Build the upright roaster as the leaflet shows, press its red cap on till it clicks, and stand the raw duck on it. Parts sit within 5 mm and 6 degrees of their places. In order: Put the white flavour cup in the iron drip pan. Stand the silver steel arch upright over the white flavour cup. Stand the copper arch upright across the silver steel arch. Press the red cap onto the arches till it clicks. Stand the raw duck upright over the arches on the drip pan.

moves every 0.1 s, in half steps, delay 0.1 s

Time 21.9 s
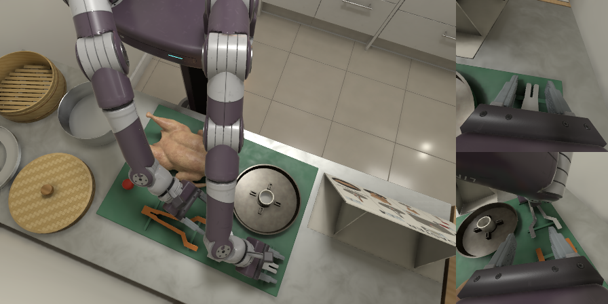C571 R495703269569556453444500417067e441622344 L543718234572562469460500408056e503645311

hold
hold
L500498504500500500465
hold
hold
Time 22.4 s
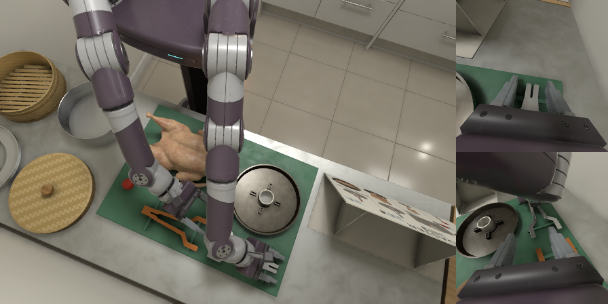C571 R495703269569556453444500417067e441622344 L543718234572561469460500408036e503645311

hold
L498490503e501482494
L498478503501500503500
L496460502501500505500
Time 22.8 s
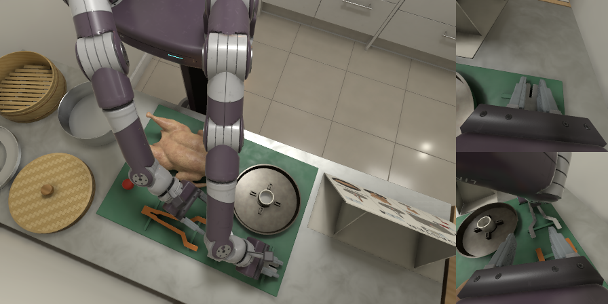C571 R495703269569556453444500417067e441622344 L543717234572562469460500408025e503642310

L494444506504498509500
L485426510506498513500
L473412514507500516500
L460404520509500517506
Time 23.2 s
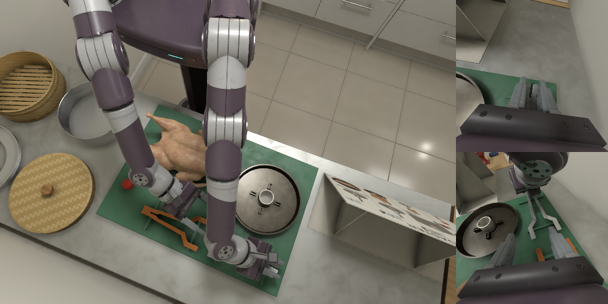C571 R495703269569556453444500417067e441622344 L541706235567568470460499408025e503624310

L447400526510498518500
L435404531509498520500
R498498503 L428414534508498519500
L423428535509498517500
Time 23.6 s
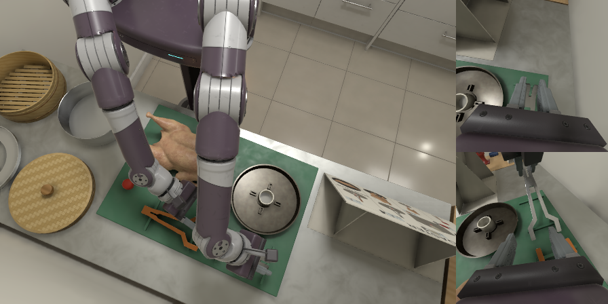C571 R495703269569556453444500417067e441622344 L529686240558577474460499408025e500601314

L420440536510498515500
L426454535508498514500
L435468531506500513500
L452480522504500509500
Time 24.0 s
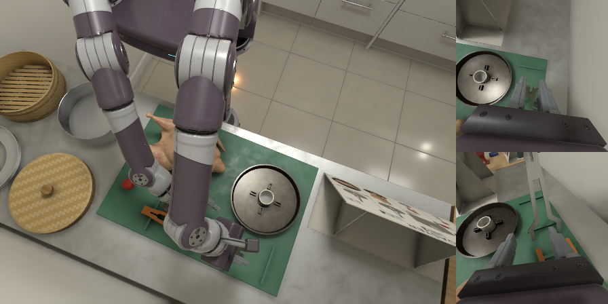C571 R494703269569556453444500417067e441622344 L513675247550584478461500408025e494590319

L477490512
L492496505
hold
hold
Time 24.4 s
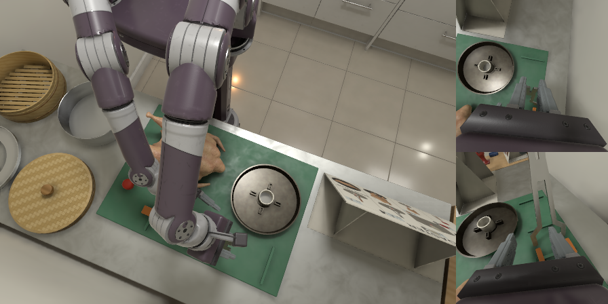C571 R495703269569556453444500417067e441622344 L509674249547586480461500408025e493589320

hold
R507472523496498502528 L498468503500504500490
R518448544493496503500 L500446504500510500500
R535438563499494502500 L506448513497528501500
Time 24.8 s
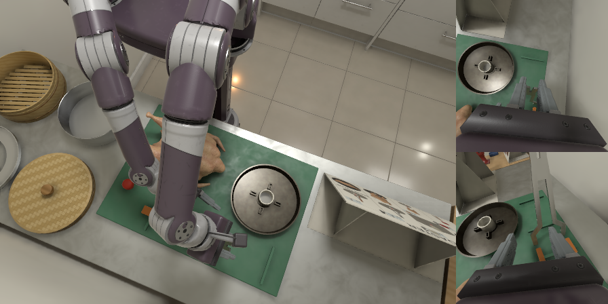C571 R496700271569556453444498417087e442615346 L509670249547586479458500409025e494586322

R547448570506492501500 L513466522497546501500
R549464562 L519478527498556499500
R542480546 L522482534497560498500
R524490526 L526484539497560498500
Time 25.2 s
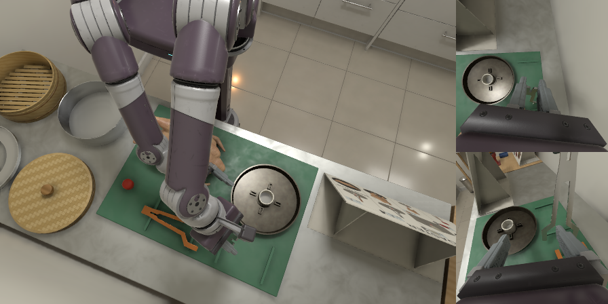C571 R505691284570557456447499415094e448604351 L512664253538585462430499428025e500574333

L527482544497560498500
L531480549497560498500
L533478555495560497500
L538472558491560499500
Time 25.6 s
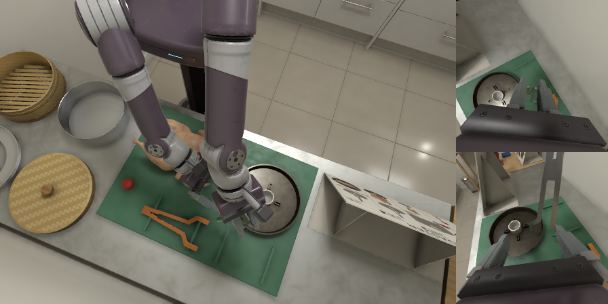C571 R506690285570557457448499415094e448604352 L519661262518582446406498466025e508565346

L541468560487558499500
L545466562483556501500
L545464562477556503500
L542472558474552505500
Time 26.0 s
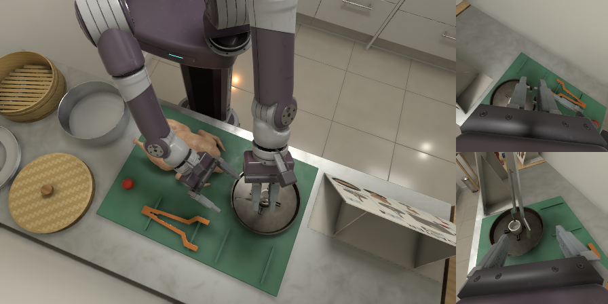C571 R507690286570557457448499415094e448604352 L528654274492575434400497509025e518557355

L539484551471546506500
L528514535476532504500
L516542519485518502500
L507552509492508502500
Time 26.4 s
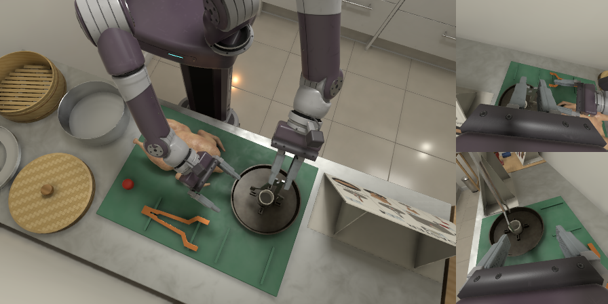C571 R507690286570557457448499415094e448604352 L535654283469561427407499538025e530562355

L502544504
L500524504
L500506504501498498500
hold
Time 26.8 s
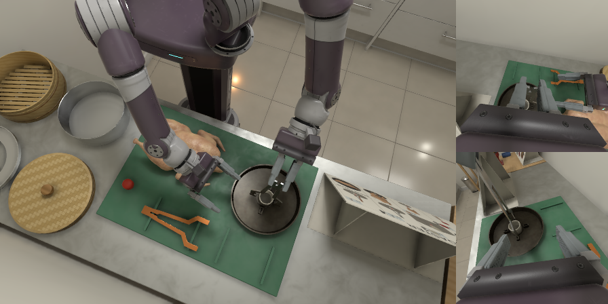C571 R507690285570557457448499415094e448604352 L535662284468559426408499540025e533567352

hold
hold
hold
L501502503
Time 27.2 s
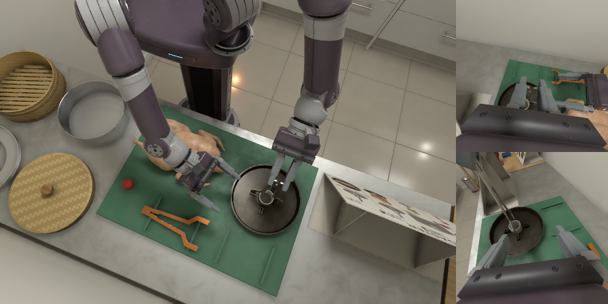C571 R507690285570557457448499415094e448604352 L535662284468560426408499539025e533567352

L502506504501500498500
hold
L500500504501500498500
L500498504
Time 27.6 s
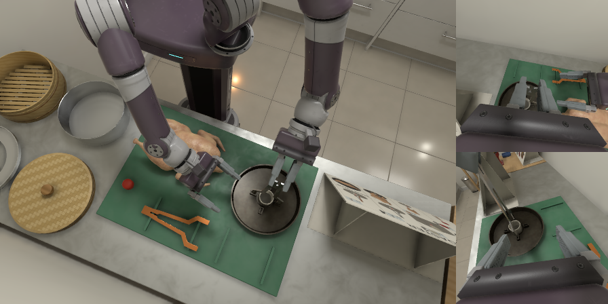C571 R507690285570557457448499415094e448604352 L536663284469560427408500539025e533567352

hold
hold
hold
L500498504503502499500
hold
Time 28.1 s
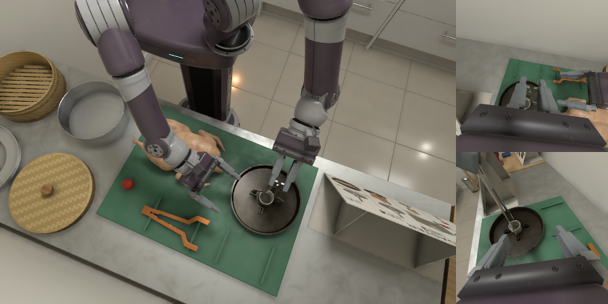C571 R507690285570557457448499415094e448604352 L536663284469561427408500539025e533567352

L500498504
hold
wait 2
L499498502
L497500501
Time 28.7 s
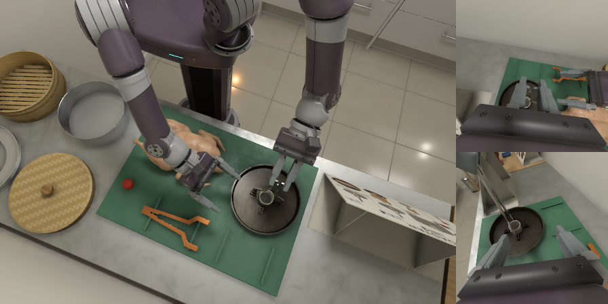C571 R507690285570557457448499415094e448604352 L536664284468562428408500540025e533567352

L497502501
L499502502498498499500
L500504504
L500506504500500500500
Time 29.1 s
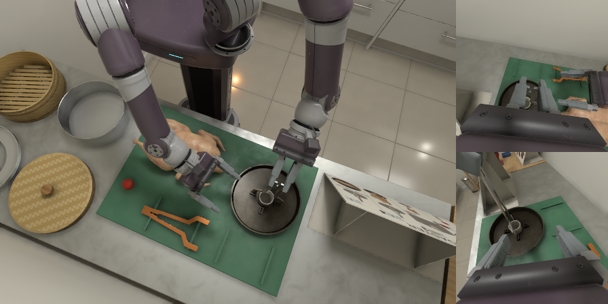C571 R507690285570557457448499415094e448604352 L536665284469561427408500539025e533568351

L498508503
L499506502
L498506503
L498508503
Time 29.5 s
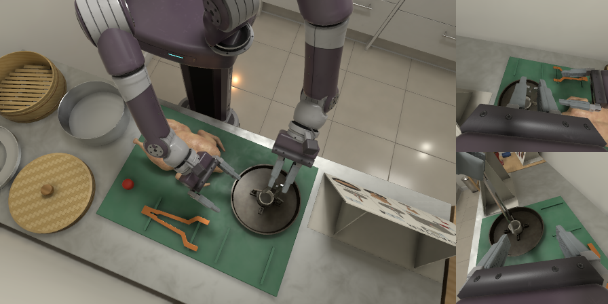C571 R506690286570557457448499415094e448604352 L536666284469561427408500540025e534569350

hold
hold
hold
L498502503
L498494503
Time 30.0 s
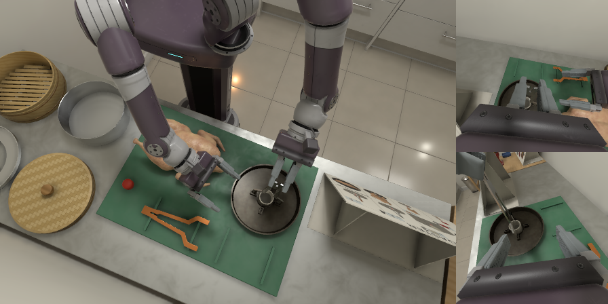C571 R506690286570557457448499415094e448604352 L536666284469561427408500540025e534570351

L499488502
L498484503
L498486503
hold
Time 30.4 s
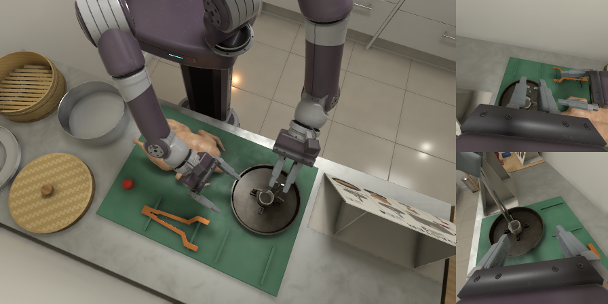C571 R507690285570557457448499415094e448604352 L536664284469562428408500540025e533568352

hold
L498498503
hold
hold
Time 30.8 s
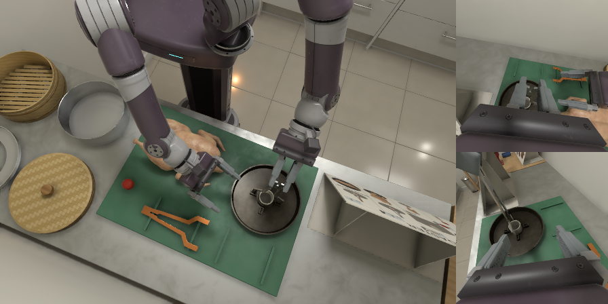C571 R507690285570557457448499415094e448604352 L536664284469562428408500540025e533568352

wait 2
L500494504
L500492504497500501500
hold
L499496506497500501500
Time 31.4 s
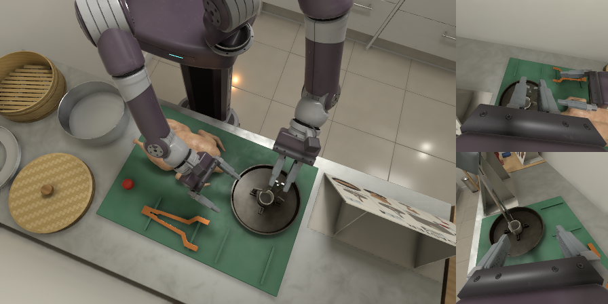C571 R507690285570557457448499415094e448604352 L536663284469561427408500540025e533567352

L499498506497500501500
L498498503
hold
hold
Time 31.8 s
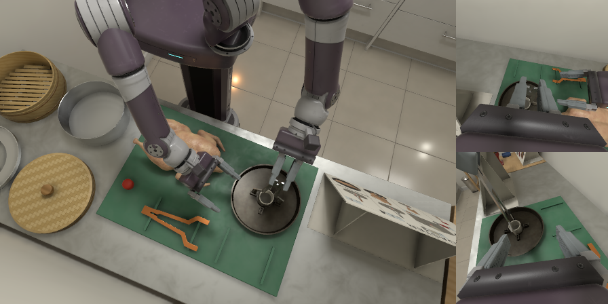C571 R507690285570557457448499415094e448604352 L536664284468560426408500540025e533568352

hold
hold
L499500502
L499502502
L498506503
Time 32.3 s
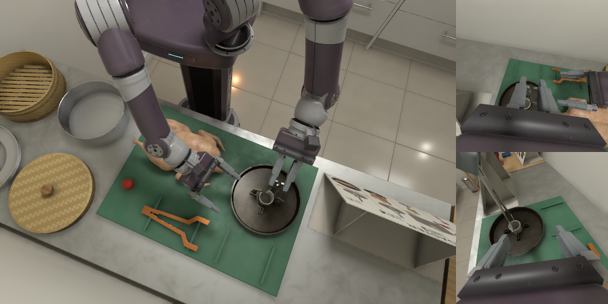C571 R506690285570557457448499415094e448604352 L536664284468560426408500540025e534568352

L498508503
L500508504
L500506504
L498506503500498500500
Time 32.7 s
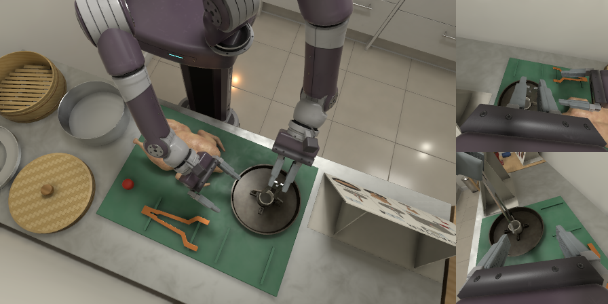C571 R507690285570557457448499415094e448604352 L536666284468560426408500540025e535570351

L498506503
L498504503
hold
hold
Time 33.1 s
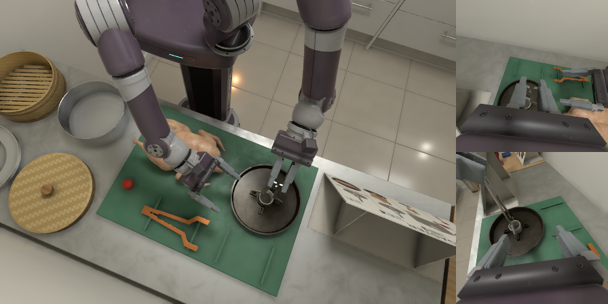C571 R507690285570557457448499415094e448604352 L536668284469560426408500539025e535571350

hold
L499504502
L499512502
L500514504
L500510504
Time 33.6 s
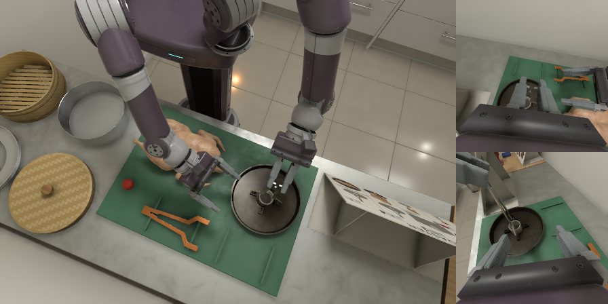C571 R507690285570557457448499415094e448604352 L536670284469560426408500539025e536573349

L500506504
L499508502500500500500
L499508502
hold
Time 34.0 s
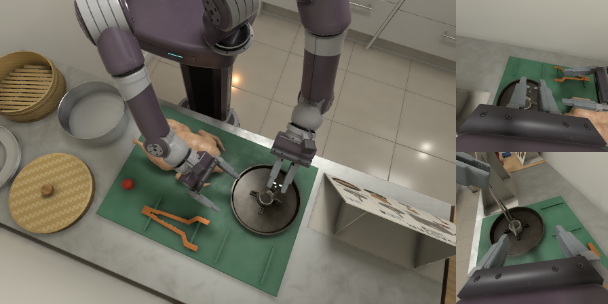C571 R506690286570557457448499415094e448604352 L536670284469559425408500539025e536573349

hold
L499506502
L499502502
hold
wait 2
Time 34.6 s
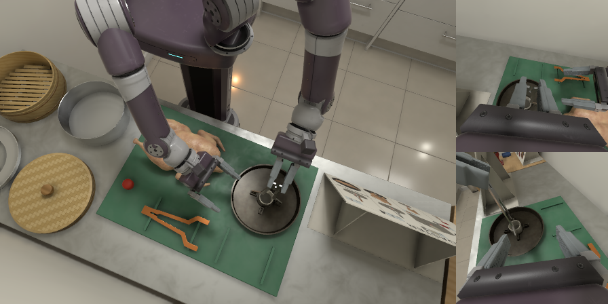C571 R506690286570557457448499415094e448604352 L536670284469559426408500539025e536573349

R499498502501500498462 L498502503501500498525
hold
R499498502500500500500
hold
R493498503 L500494507
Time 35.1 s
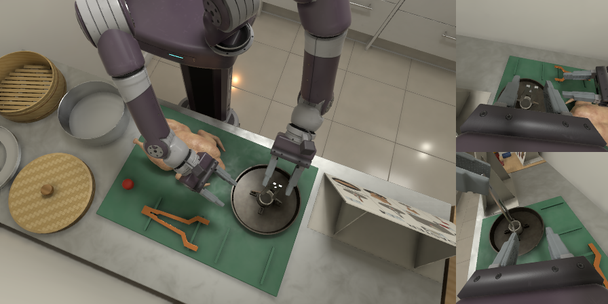C571 R507690285570557457448500415056e448604352 L536671284469560426408501539050e536573349

R469504500501496503500 L505478522
R439512496503490507500 L516468540502498501500
R410516495504488509500 L530490551504488500500
R390520492505490510500 L544526555508478498500
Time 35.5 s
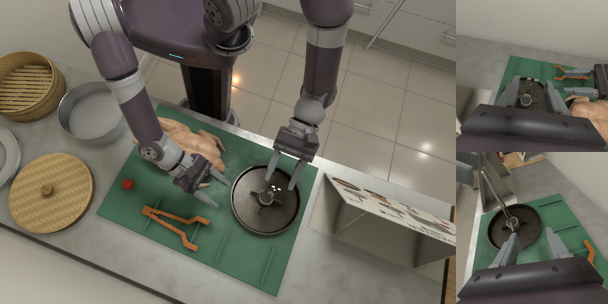C571 R498692284570560461452500412056e441604349 L539667289470560426407500538050e536569354

R379522492505490510500 L558562551511472497500
R376524493505490510500 L563586547511470497500
R375524495505492510500 L569594544511468497500
R374522497504494512500 L574590544509468496500
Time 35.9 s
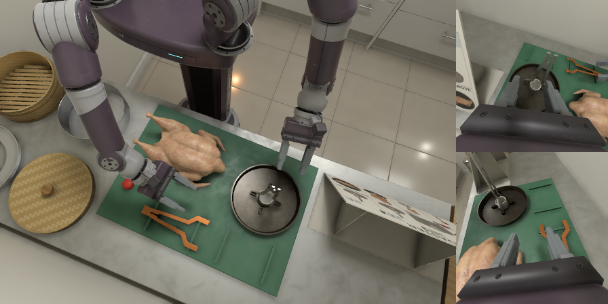C571 R473697283568566468458500409056e426605344 L551681299485566426402499519050e544579356

R373522498504496512500 L573578546508470498500
R381524501505498510500 L569566544507472500500
R401530501505500510500 L564550536505476499500
R430538500504502509500e479514497 L554534530504482498500e516532516
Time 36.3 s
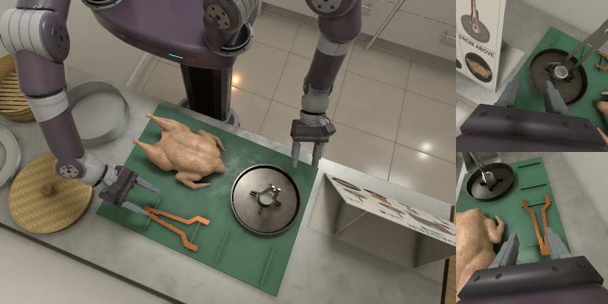C571 R447702282564572472460500408056e412608343 L566697307500569428400499499050e553591358

R469542498 L533518520504488498500
R497542498
R505526499
hold
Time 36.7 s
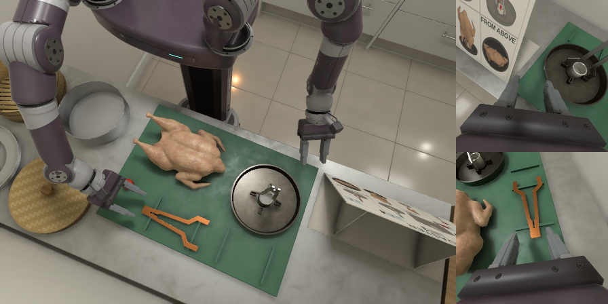C571 R442711281562574473460500408056e411615341 L572700310506570429400500492050e554593360

hold
R500498504500500500500
hold
R499498502
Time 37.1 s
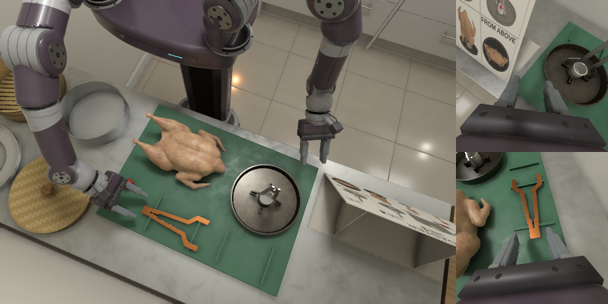C571 R442711281561574473460500408056e411615341 L572700310506571429400500492050e553593360

R500500500
R507514497500498500500
R513530494
R514532492
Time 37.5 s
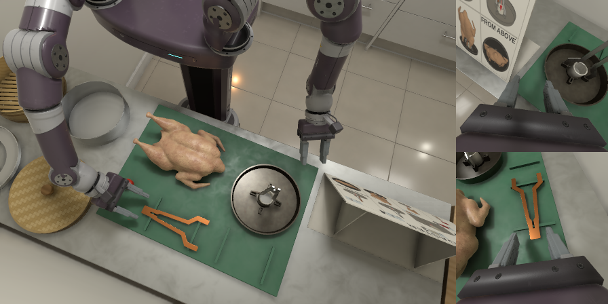C571 R444714280562574474461500408056e412619341 L572700310506571429400500492050e553593360

R511526493
R509522496
R507518500
R504508500
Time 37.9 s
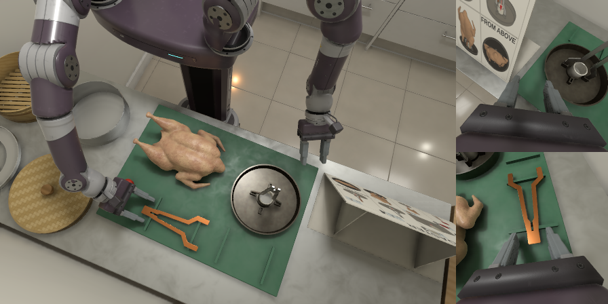C571 R446720279562574474461500408056e413626341 L572700310506571429400500492050e553593360

hold
hold
hold
R499500502500500500465
hold
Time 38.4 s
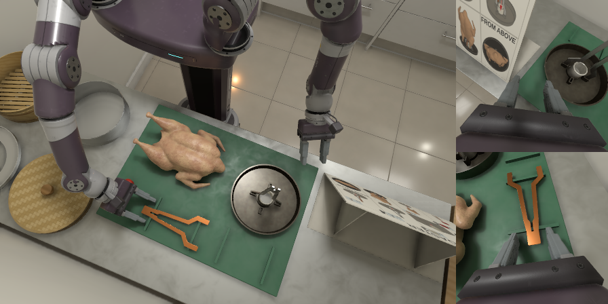C571 R446720279562574474461501408047e413626341 L572700310506571429400500492050e553593359

hold
R502500501497500501500
R501494503
R501480503498500496500
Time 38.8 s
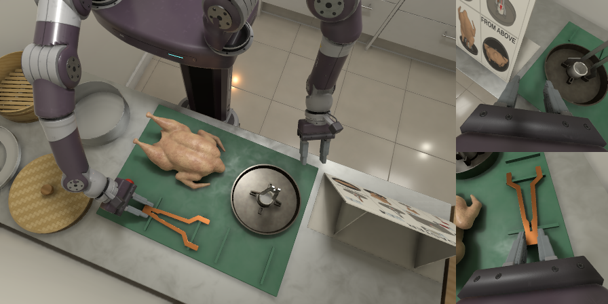C571 R446720279562574474461500408025e413625341 L572700310506571429400500492050e553593359

R503460499497500493500
R505442499495500490500
R514426497493500484500
R523414493492498481500
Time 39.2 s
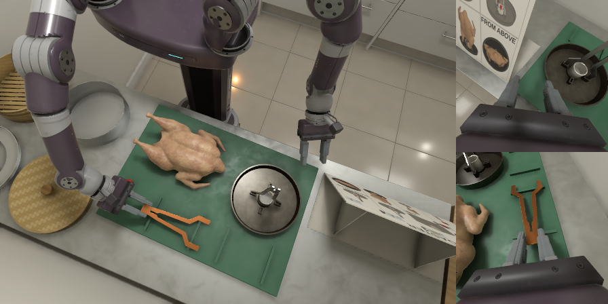C571 R448709278567569471460500408025e413618341 L572700310506571429400500492050e553593360

R536404487492498479500
R551400481492500479500
R563402477490500478500
R572412473490498478500 L501498503
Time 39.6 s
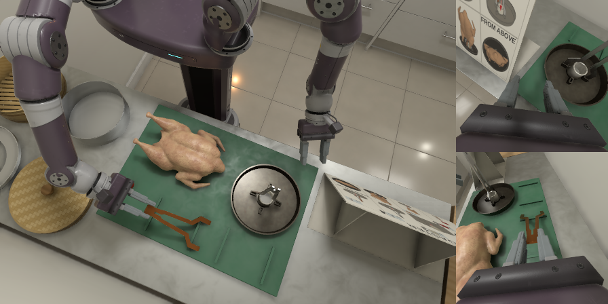C571 R458689274576557467460500408025e416608342 L572700310506571429400500492050e553593360

R576426471490498478500
R574440470491500480500
R570452472492500481500
R564466475493500484500
